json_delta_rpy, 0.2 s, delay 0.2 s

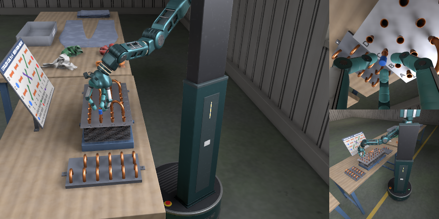R -102 626 197, -6 12 -99, -26 -96 -10, 29, tips 0 -23 152, 20 11 152, -20 11 152. Base. Camera -1284 1243 869, 68 -57 -46, -62 -78 3

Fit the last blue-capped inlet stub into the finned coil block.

{"arm": {"position": {"x": 39.1, "y": -21.8, "z": 12.4}, "rotation": {"roll": -0.5, "pitch": 0.4, "yaw": -3.9}}}
